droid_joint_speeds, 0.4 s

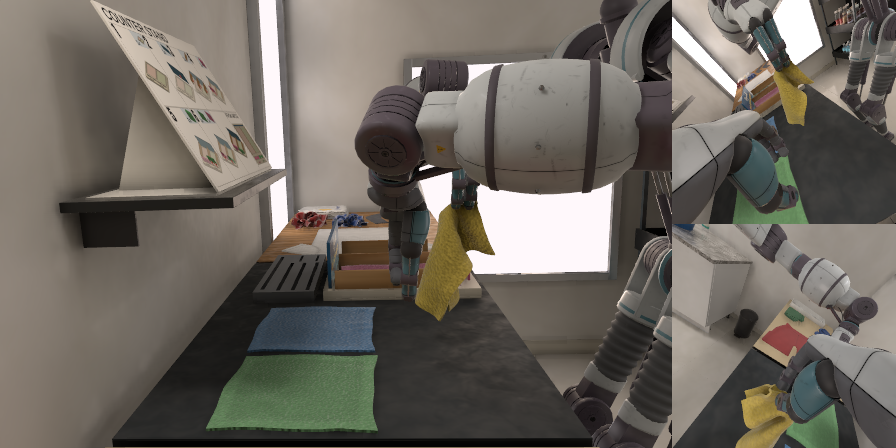R joints 84 17 -72 120 71 -73 8, 433 222 294, 0 1 -100, 0 100 1, 1, tips 22 48 151, 29 70 154, 6 69 153. L joints 48 74 -35 101 112 -79 -75, 550 437 205, 1 0 -100, 1 100 0, 51, tips 21 -22 153, 30 -93 155, 6 -94 154. Torso joints 527. Base. Camera 597 1208 434, 7 -98 -18, -100 -7 -4

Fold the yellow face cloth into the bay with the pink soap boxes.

[0.00, 0.00, 0.00, 0.00, 0.00, 0.00, 0.00, 1.00, 0.000, 0.000, 0.000, 0.000, 0.000, 0.000, 0.000, 0.000, 0.000, 0.00, 0.00, 0.00, 0.00, 0.00, 0.00, 0.00, 0.57, 0.000, 0.000, 0.000, 0.000, 0.000, 0.000, 0.000, 0.000, 0.000, 0.000, 0.000, 0.000, 0.000]
